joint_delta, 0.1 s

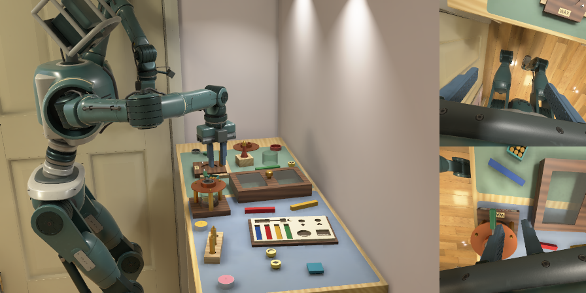R joints 105 50 -106 103 -82 84 -58, 459 -234 986, 0 0 -100, 95 32 0, 29. L joints 163 21 -138 138 -36 49 -115, 264 117 1060, 0 0 -100, 0 -100 0, 110. Torso joints 400. Base. Camera 281 -1812 1594, 11 94 -33, 99 -13 -3

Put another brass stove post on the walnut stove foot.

R516591485512491513384500 L501500501500501501500500
